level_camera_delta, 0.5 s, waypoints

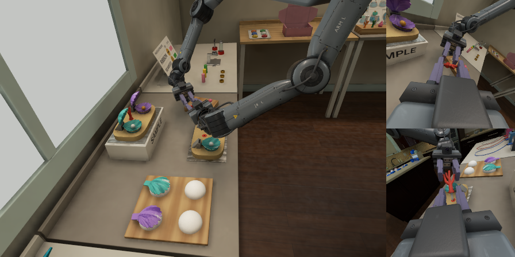R -56 536 908, 34 11 -93, -94 12 -33, 27. L -41 514 853, -34 17 92, 86 -33 38, 35. Base. Camera 690, -5 60 80, 100 8 0

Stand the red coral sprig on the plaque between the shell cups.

R485499531518511500500 L509511487487487490499 B500500500
